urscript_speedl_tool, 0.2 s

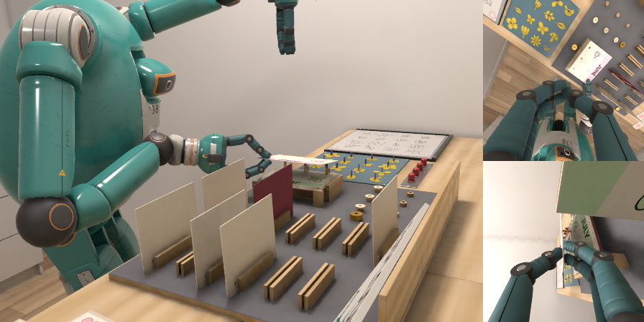R 38 273 1020, 98 16 11, -14 97 -20, 0, tips 0 -8 144, 12 6 146, -12 5 146. L 106 38 1136, 0 100 0, 3 0 -100, 0, tips 0 5 145, 12 -3 146, -12 -3 146. Base. Camera 375, -1 26 97, 100 5 0

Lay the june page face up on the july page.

speedl(in_tool([-0.005, 0.015, 0.003, -0.14, -0.01, -0.20]), a=5) # right
rq_move(255) # right
set_thumb([0.000, 0.000, 0.000]) # right
set_index([0.000, 0.000, 0.000]) # right
set_middle([0.000, 0.000, 0.000]) # right
speedl(in_tool([0.000, 0.000, 0.000, 0.00, 0.00, 0.00]), a=5) # left
rq_move(255) # left
set_thumb([0.000, 0.000, 0.000]) # left
set_index([0.000, 0.000, 0.000]) # left
set_middle([0.000, 0.000, 0.000]) # left
set_base([0.000, 0.000, 0.00])
